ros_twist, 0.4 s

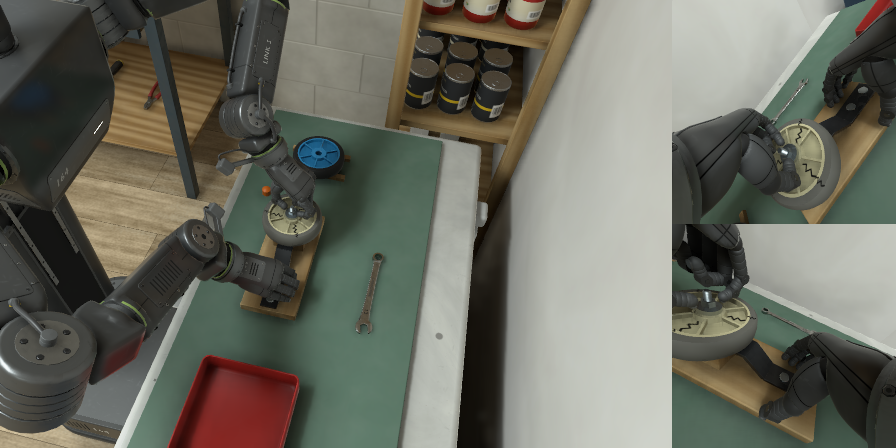R 454 -52 47, 1 37 -93, 100 0 1, 65, tips 12 0 104, 17 78 106, 3 78 105, -11 79 102, -24 80 90. L 465 59 98, -1 1 -100, -96 28 2, 12, tips 14 -22 90, 15 -56 92, 5 -37 61, -8 -34 53, -18 -33 48. Base. Camera 636 -547 886, -9 60 -79, 98 21 5

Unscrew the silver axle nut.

right_twist: {linear: {x: 0.000, y: 0.001, z: 0.000}, angular: {x: 0.00, y: 0.00, z: 0.00}}
right_gripper: {position: 0.065}
right_thumb: {thumb_x: 0.000, thumb_y: 0.000, thumb_z: 0.000}
right_index: {index_x: 0.000, index_y: 0.000, index_z: 0.000}
right_middle: {middle_x: 0.000, middle_y: 0.000, middle_z: 0.000}
right_ring: {ring_x: 0.000, ring_y: 0.000, ring_z: 0.000}
right_little: {little_x: 0.000, little_y: 0.000, little_z: 0.000}
left_twist: {linear: {x: 0.001, y: -0.004, z: -0.002}, angular: {x: 0.00, y: 0.01, z: -1.57}}
left_gripper: {position: 0.011}
left_thumb: {thumb_x: 0.000, thumb_y: 0.000, thumb_z: 0.000}
left_index: {index_x: 0.000, index_y: 0.000, index_z: 0.000}
left_middle: {middle_x: 0.000, middle_y: 0.000, middle_z: 0.000}
left_ring: {ring_x: 0.000, ring_y: 0.000, ring_z: 0.005}
left_little: {little_x: -0.001, little_y: 0.001, little_z: 0.003}
cmd_vel: {linear: {x: 0.000, y: 0.000}, angular: {z: 0.000}}
